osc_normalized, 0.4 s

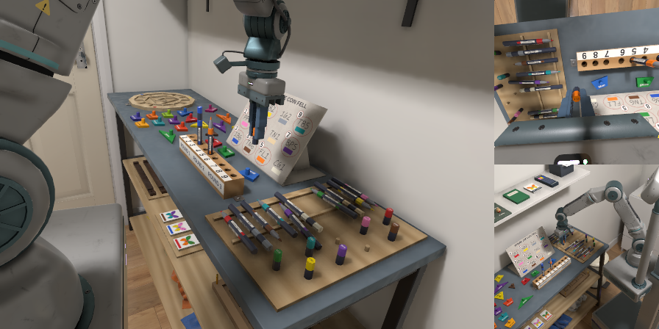R 453 321 160, 0 0 -100, -18 98 0, 13. Base. Camera 202 -280 391, 33 84 -43, 94 -33 7

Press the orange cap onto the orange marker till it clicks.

[-0.229, 0.530, 0.204, 0.000, 0.000, 0.000, 1.00, 0.000, 0.000, 0.000]
